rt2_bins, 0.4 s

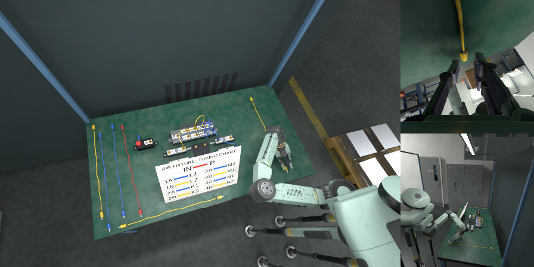R 452 50 36, -70 -29 -65, 3 -93 38, 27. Base. Camera 277 730 1189, 39 -18 -90, -27 -96 8

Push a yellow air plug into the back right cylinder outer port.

0 128 128 118 129 127 128 198 128 128 128
